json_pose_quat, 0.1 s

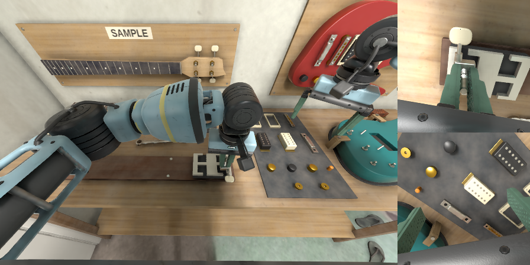R 510 -346 1018, 0 0 -100, 60 80 0, 110. L 429 -79 923, 1 0 -100, 9 100 0, 10. Base. Camera 200 0 1294, 69 0 -72, 1 -100 0
{"right": {"position": [0.510, -0.346, 1.018], "rotation": [0.003, -0.316, -0.949, 0.000], "gripper": 0.110}, "left": {"position": [0.429, -0.079, 0.923], "rotation": [0.003, 0.047, 0.999, 0.000], "gripper": 0.010}, "base": [0.000, 0.000, 0.000]}

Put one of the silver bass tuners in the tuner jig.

{"right": {"position": [0.510, -0.347, 1.019]}, "left": {"position": [0.429, -0.077, 0.922], "rotation": [0.003, 0.051, 0.999, 0.000], "gripper": 0.000}}
